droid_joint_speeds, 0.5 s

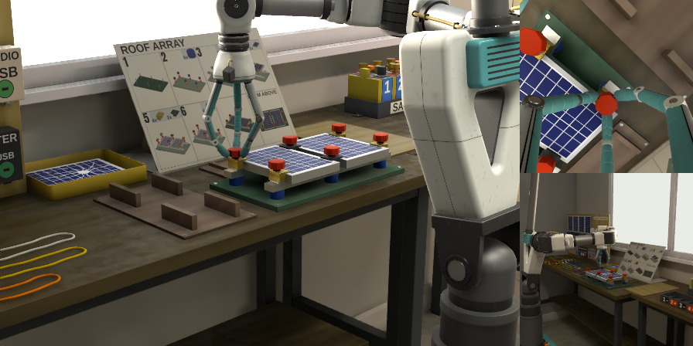R joints 102 22 -89 81 -86 94 -134, 586 -1 70, 0 0 -100, 98 21 0, 25, tips 0 -19 199, 17 8 199, -15 10 199. Torso joints 253. Base. Camera -685 1087 525, 71 -64 -29, -67 -74 0

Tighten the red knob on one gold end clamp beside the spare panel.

[0.01, 0.00, -0.02, -0.01, 0.02, -0.01, 2.03, 0.94, 0.000, 0.000, 0.000, -0.002, 0.002, 0.000, -0.002, -0.002, -0.002, 0.000, 0.000, 0.000, 0.000]
